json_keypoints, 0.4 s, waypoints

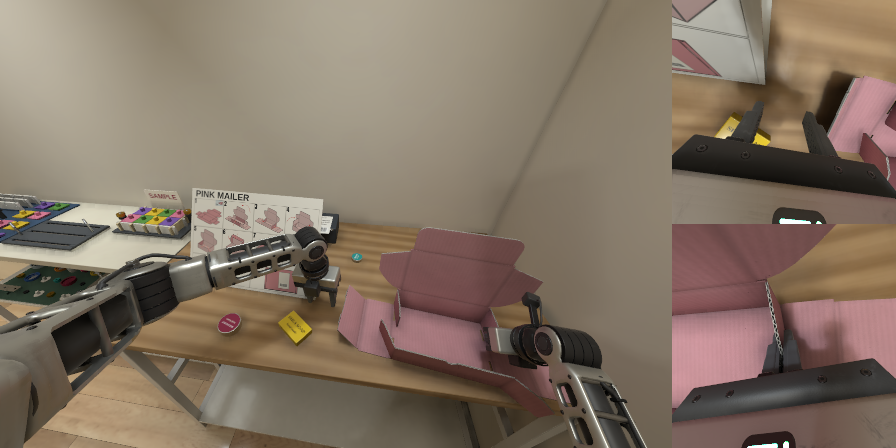R 500 -283 25, 52 6 -85, 13 -99 1, 2. L 490 153 51, 7 -7 -100, -1 -100 7, 55. Base. Camera 123 22 574, 80 20 -57, 24 -97 0
{"right": {"points": [436.7, -289.8, 127.4, 498.2, -271.7, 25.4, 501.0, -293.7, 25.6]}, "left": {"points": [481.9, 161.0, 170.3, 489.5, 115.0, 53.5, 490.4, 190.1, 48.3]}, "base": [0.0, 0.0, 0.000]}

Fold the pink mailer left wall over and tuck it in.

{"right": {"points": [436.9, -288.2, 111.7, 494.9, -270.6, 7.7, 497.6, -290.4, 7.8]}, "left": {"points": [483.5, 158.8, 160.9, 491.1, 113.2, 44.0, 492.0, 188.3, 38.9]}, "base": [-0.1, 0.1, 0.000]}
